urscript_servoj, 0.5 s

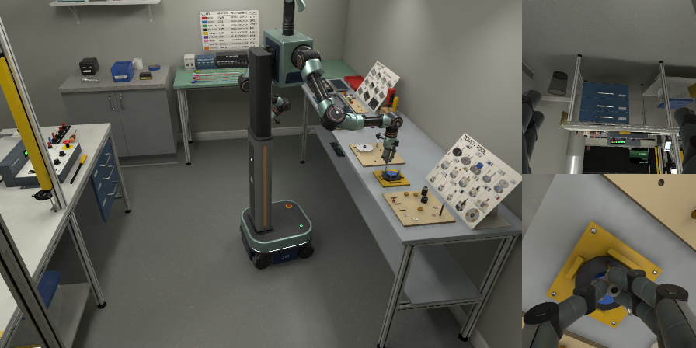R joints 1 49 84 52 -82 -31, 433 -517 955, 8 4 -100, 89 45 9, 1, tips 0 -9 145, 12 7 146, -12 11 146. L joints -41 7 102 1 -111 84, -28 298 848, -76 10 -65, -14 -99 0, 126, tips 0 75 145, 12 -74 147, -12 -74 147. Torso joints 887. Base. Camera -720 -1947 1964, 25 80 -54, 95 -30 -1
servoj([0.0098, 0.8558, 1.4704, 0.9072, -1.4369, -0.5460]) # right
rq_move(253) # right
set_thumb([0.000, -0.009, 0.145]) # right
set_index([0.012, 0.007, 0.146]) # right
set_middle([-0.012, 0.011, 0.146]) # right
servoj([-0.7097, 0.1295, 1.7852, 0.0254, -1.9386, 1.4673]) # left
rq_move(0) # left
set_thumb([0.000, 0.075, 0.145]) # left
set_index([0.012, -0.074, 0.147]) # left
set_middle([-0.012, -0.074, 0.147]) # left
set_torso([0.887])
set_base([0.000, 0.000, 0.0000])

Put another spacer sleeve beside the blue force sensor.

servoj([-0.0131, 0.8303, 1.4366, 0.8946, -1.3576, -0.5835]) # right
rq_move(255) # right
set_thumb([0.000, -0.005, 0.143]) # right
set_index([0.012, 0.005, 0.145]) # right
set_middle([-0.012, 0.005, 0.144]) # right
set_base([0.000, 0.000, 0.0001])
